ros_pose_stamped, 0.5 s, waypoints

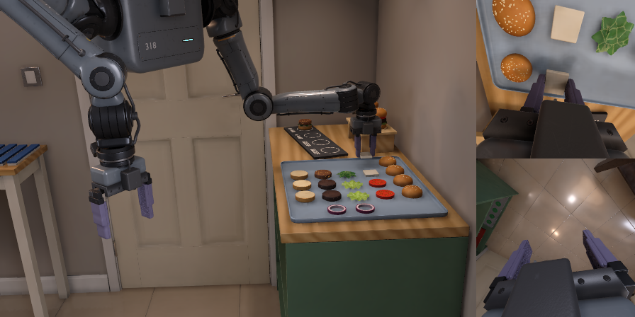R 353 -402 1045, 0 0 -100, 0 -100 0, 94. L 384 566 911, 1 0 -100, -78 -63 -1, 38. Base. Camera 1095 -907 1460, -62 71 -33, 76 64 -6
right_pose: {position: {x: 0.3526, y: -0.4015, z: 1.0454}, orientation: {x: -1.000, y: 0.000, z: 0.000, w: 0.000}}
right_gripper: {position: 0.0940}
left_pose: {position: {x: 0.3845, y: 0.5661, z: 0.9110}, orientation: {x: -0.902, y: 0.432, z: -0.003, w: 0.003}}
left_gripper: {position: 0.0377}
base: {forward: 0.0000, left: 0.0000, turn_left: 0.000}

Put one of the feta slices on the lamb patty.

right_pose: {position: {x: 0.3526, y: -0.4017, z: 1.0454}, orientation: {x: -1.000, y: 0.000, z: 0.000, w: 0.000}}
left_pose: {position: {x: 0.2165, y: 0.6532, z: 0.9237}, orientation: {x: -0.916, y: 0.401, z: 0.001, w: 0.002}}
left_gripper: {position: 0.0361}
